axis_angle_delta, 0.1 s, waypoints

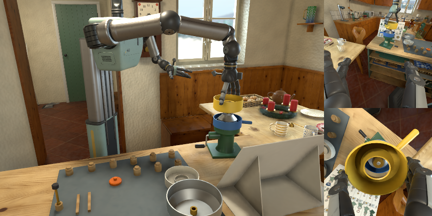R 675 -63 289, 0 -1 -100, 29 96 0, 126, tips 0 -82 142, 23 69 147, 0 74 146, -23 70 147. L 294 423 291, 75 -61 -27, -63 -78 1, 126, tips 0 74 145, 23 -103 129, 0 -73 147, -23 -102 129. Base. Camera 751 -1196 607, -33 89 -31, 94 34 -2

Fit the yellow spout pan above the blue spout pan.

right position: 0.4 0.5 -3.1; rotation: -0.25 -0.60 -0.76 0.8; gripper: 12.4; thumb: 0.0 2.4 0.8; index: 0.0 -1.3 0.3; middle: 0.0 -1.3 0.4; ring: 0.0 -1.4 0.4
left position: 0.0 -0.1 0.1; thumb: 0.0 0.0 0.0; index: 0.0 0.1 0.1; middle: 0.0 0.0 0.0; ring: 0.0 0.0 0.0
base: 0.0 -0.1 0.1
